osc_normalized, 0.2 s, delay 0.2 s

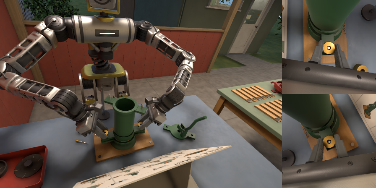R 461 -91 86, 15 55 -82, 97 -26 0, 27. L 463 75 87, -13 -56 -82, -97 23 0, 27. Base. Camera 846 -137 570, -73 36 -58, 37 92 11

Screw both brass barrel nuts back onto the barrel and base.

[0.000, -0.003, 0.000, -0.002, 0.007, -0.580, 1.00, 0.004, -0.003, 0.000, 0.004, 0.004, -0.579, 1.00, 0.000, 0.000, 0.000]
